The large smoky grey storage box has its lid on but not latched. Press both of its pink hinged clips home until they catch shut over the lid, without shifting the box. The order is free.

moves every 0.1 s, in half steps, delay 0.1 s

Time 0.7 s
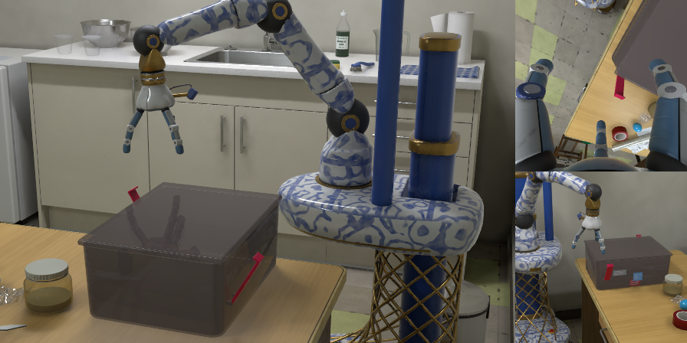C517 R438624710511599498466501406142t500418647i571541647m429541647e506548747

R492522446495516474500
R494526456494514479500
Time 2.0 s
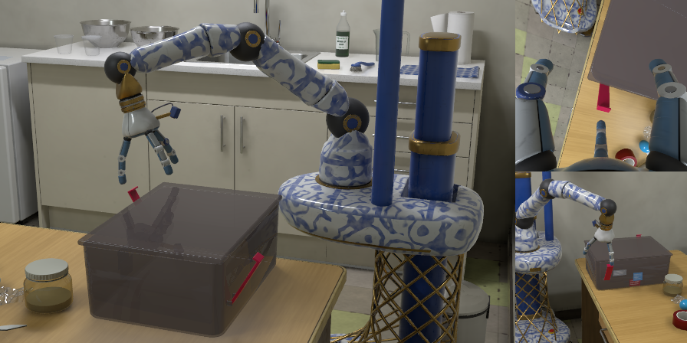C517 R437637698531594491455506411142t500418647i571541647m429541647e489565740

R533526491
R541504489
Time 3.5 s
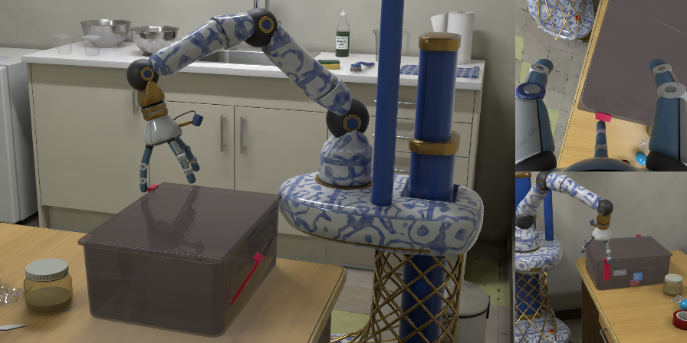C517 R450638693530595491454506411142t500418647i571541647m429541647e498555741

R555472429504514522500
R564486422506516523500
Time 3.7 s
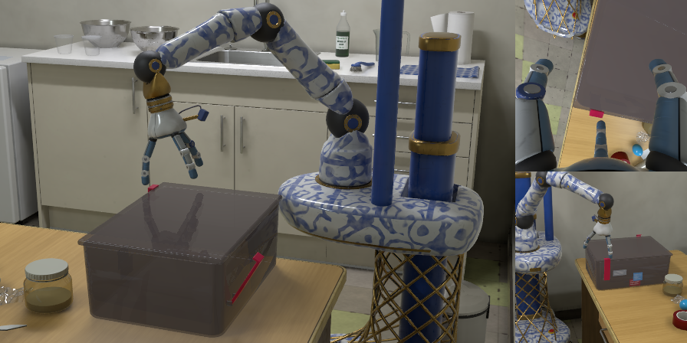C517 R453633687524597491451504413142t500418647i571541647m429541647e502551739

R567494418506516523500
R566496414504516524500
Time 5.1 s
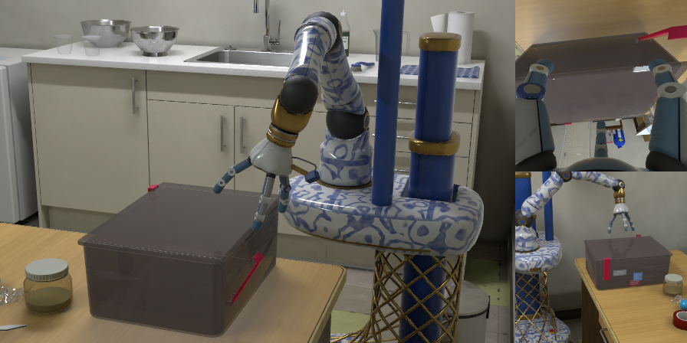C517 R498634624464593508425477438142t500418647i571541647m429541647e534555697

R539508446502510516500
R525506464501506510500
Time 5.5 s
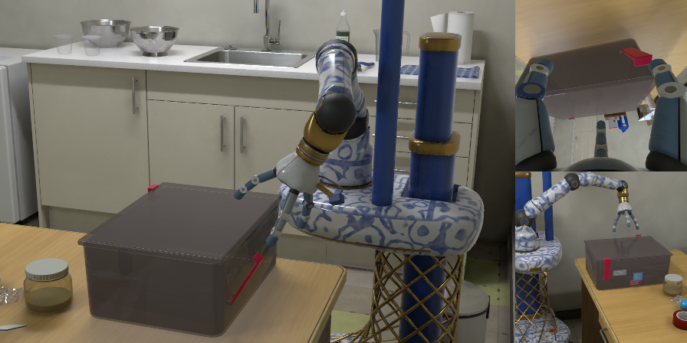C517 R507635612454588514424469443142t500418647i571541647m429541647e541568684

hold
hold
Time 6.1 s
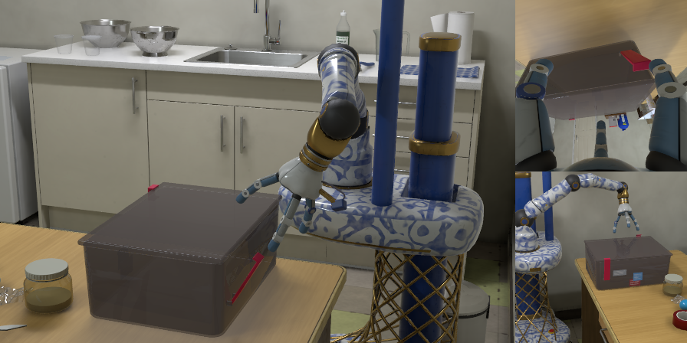C517 R507638612454587514424469443142t500418647i571541647m429541647e542569683

R482538509
R468520513
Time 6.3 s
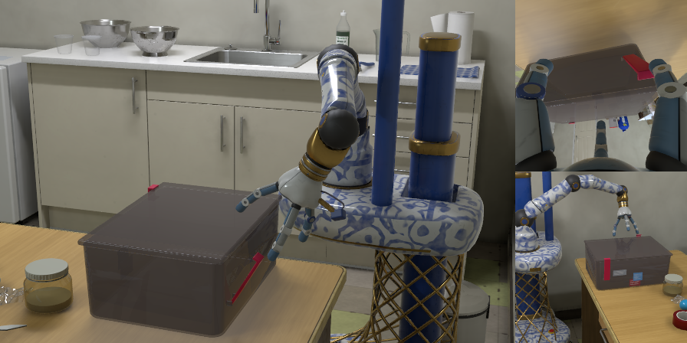C517 R507643613453587514424469443142t500418647i571541647m429541647e541570683

R462502514
R460492513
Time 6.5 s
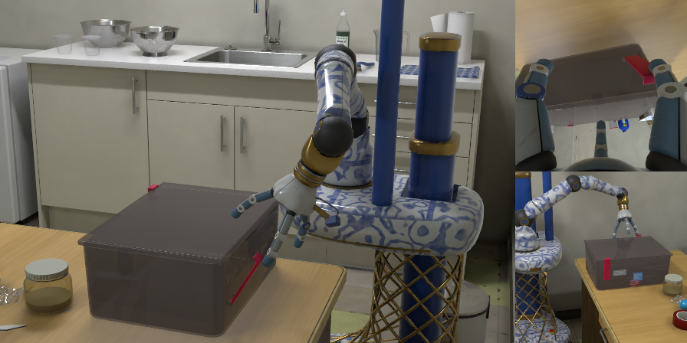C517 R504646614453587514424469443142t500418647i571541647m429541647e540570683

R462488512
R464490512
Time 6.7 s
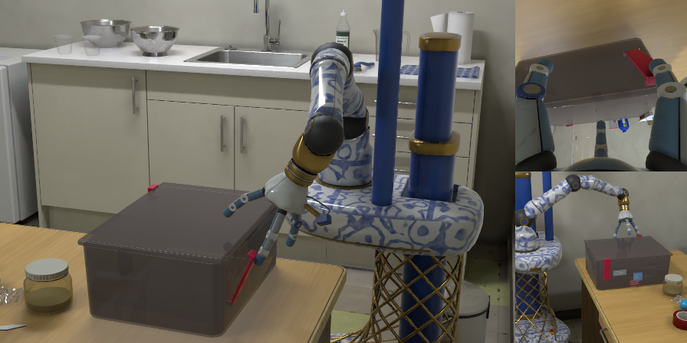C517 R500645615454587514424469443142t500418647i571541647m429541647e538569685

R474494509
R483496507
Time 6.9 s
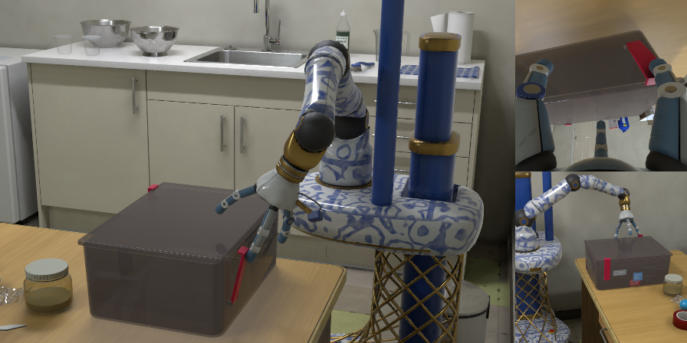C517 R496644616454587514424469443142t500418647i571541647m429541647e536568686

R492498502
R498498501
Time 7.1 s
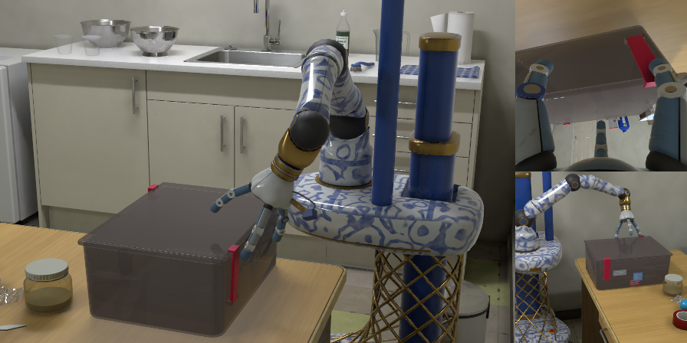C517 R494644617454588514424469443142t500418647i571541647m429541647e535567686

hold
hold
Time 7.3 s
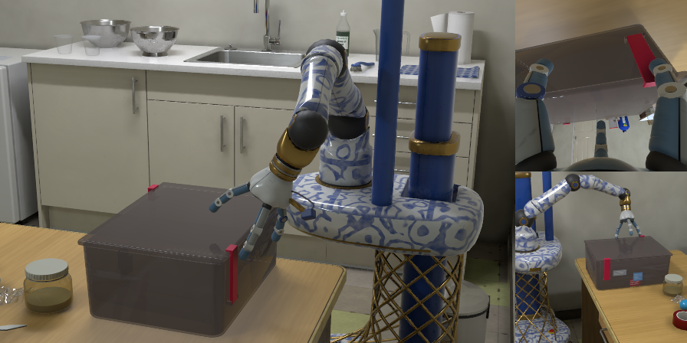C517 R493644617454587514424469443142t500418647i571541647m429541647e535567686

R504486501499500498500
R508468500498500494500
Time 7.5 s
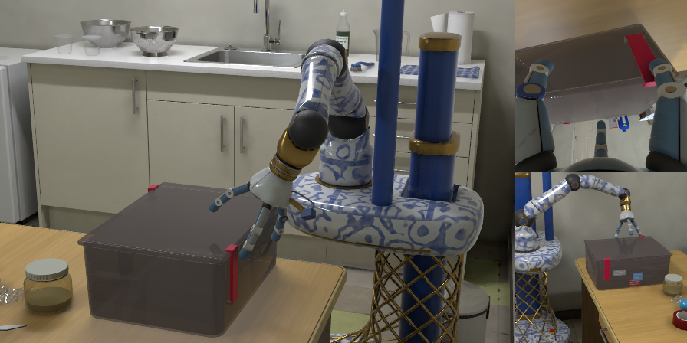C517 R494643617454588514424469443142t500418647i571541647m429541647e535567686

R511448503496500485500
R511434509491500475500
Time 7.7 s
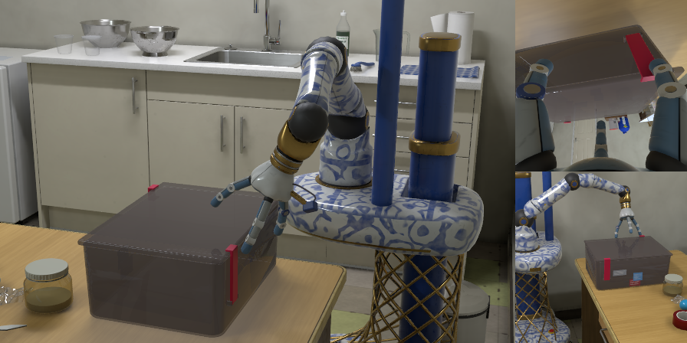C517 R495639617456589513423471443142t500418647i571541647m429541647e535566687

R507428517489500468500
R504428522490500463500
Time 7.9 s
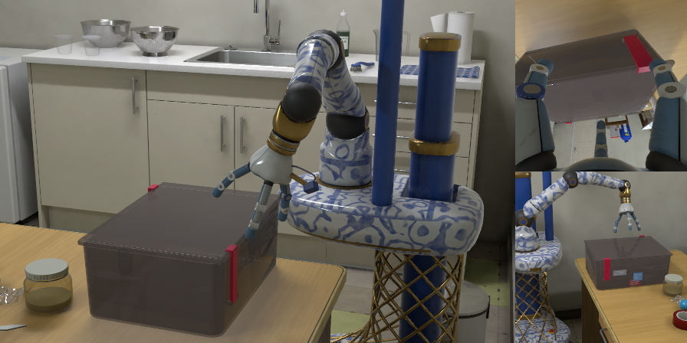C517 R496632618466593510420476444142t500418647i571541647m429541647e533563690

R500434523491500465500
R499440525492500469500
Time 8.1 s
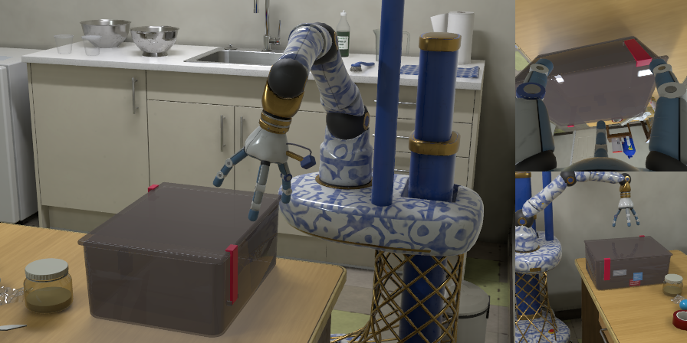C517 R497624620478597506418485445142t500418647i571541647m429541647e530559695

R499456519494500477500
R499472513498500484500
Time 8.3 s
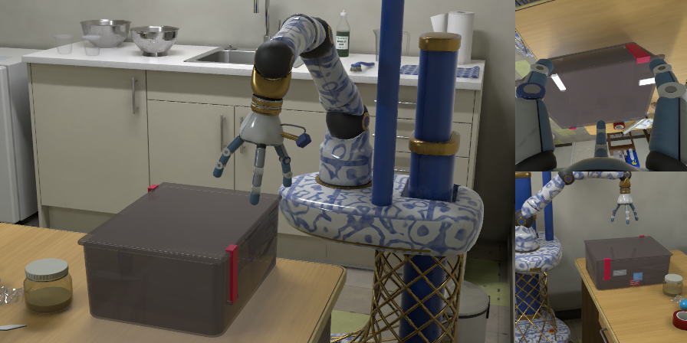C517 R497618623488599503417491445142t500418647i571541647m429541647e527557699

R500486506500500492500
hold
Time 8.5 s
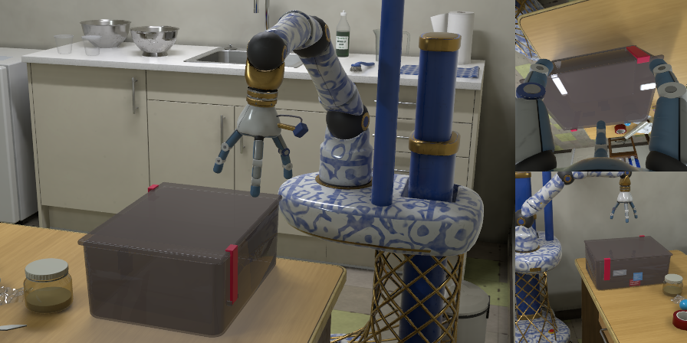C517 R497616624492600502417495445142t500418647i571541647m429541647e526556700

hold
hold
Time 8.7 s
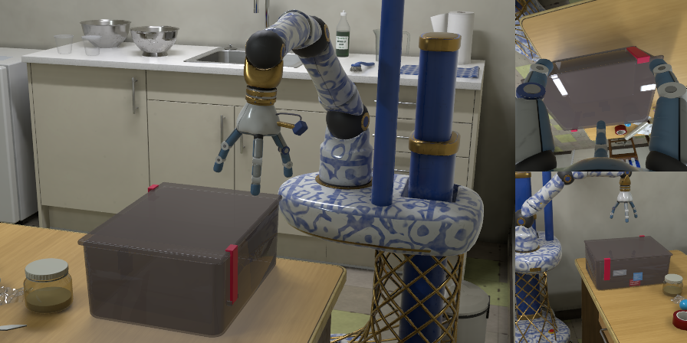C517 R497616624493600502417495445142t500418647i571541647m429541647e526556701

hold
hold
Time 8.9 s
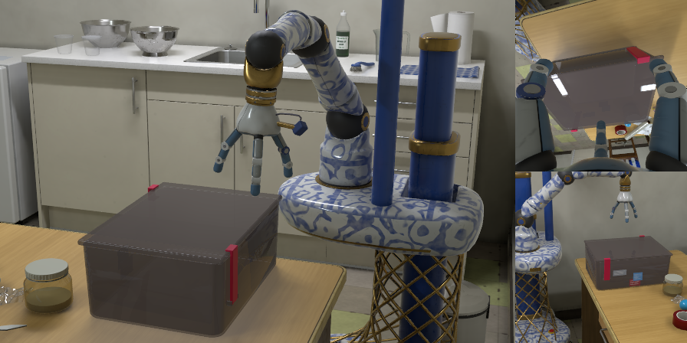C517 R497616624493600502417495445142t500418647i571541647m429541647e525556701

hold
hold
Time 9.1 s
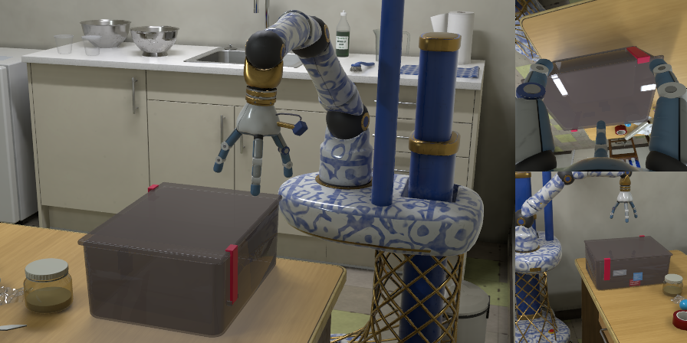C517 R497616624493600502417495445142t500418647i571541647m429541647e525556701

hold
hold
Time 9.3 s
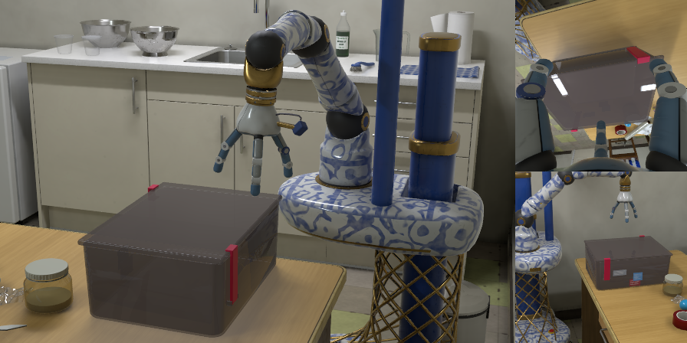C517 R497616624493600502417495445142t500418647i571541647m429541647e525556701

done
